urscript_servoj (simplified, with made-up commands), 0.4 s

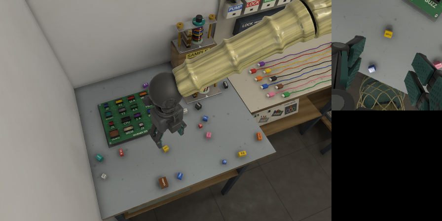R joints 121 31 42 91 -60 -62 -111, 823 -214 980, 0 0 -100, -47 -88 0, 70. Torso joints 657. Base. Camera 646 99 1679, 27 -47 -84, -88 -48 -2
servoj([2.1198, 0.5450, 0.7245, 1.5889, -1.0546, -1.0877, -1.9439])
rq_move(95)
set_torso([0.657])
set_base([0.000, 0.000, 0.0000])

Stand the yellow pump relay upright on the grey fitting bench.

halt
